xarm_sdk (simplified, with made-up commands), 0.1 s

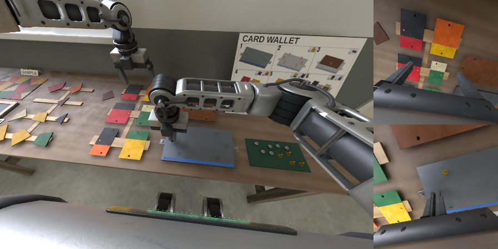R 338 82 37, 0 0 -100, -2 -100 0, 3. L 532 240 124, 0 0 -100, -1 -100 0, 106. Base. Head 5 54. Camera 113 7 434, 59 6 -81, 10 -100 0
right.set_servo_cartesian([337.7, 81.6, 37.4, -179.9, -0.2, -1.0])
right.set_gripper_position(26)
left.set_servo_cartesian([531.9, 240.3, 123.9, 179.9, 0.2, -0.9])
left.set_gripper_position(819)
base.move(0.0, 0.0, 0.0)
head.move(5.5, 54.0)

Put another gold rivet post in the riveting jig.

right.set_servo_cartesian([338.0, 81.5, 35.9, -180.0, 1.1, -1.0])
right.set_gripper_position(3)
base.move(0.0, -0.1, 0.0)
head.move(5.3, 53.9)
